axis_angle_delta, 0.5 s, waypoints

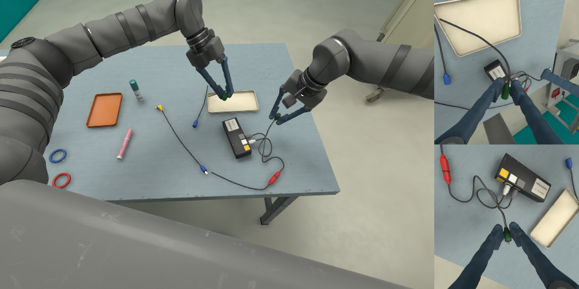R 538 -64 109, 6 27 -96, 35 89 27, 12. L 561 113 149, -14 -49 -86, -5 -86 50, 13. Camera 86 18 612, 51 13 -85, 25 -97 0

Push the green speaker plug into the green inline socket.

right position: -0.5 1.2 1.8; rotation: 0.70 -0.35 0.62 9.2; gripper: 0.0
left position: 5.3 -12.9 -1.5; rotation: -0.95 -0.05 -0.32 19.4; gripper: 0.0
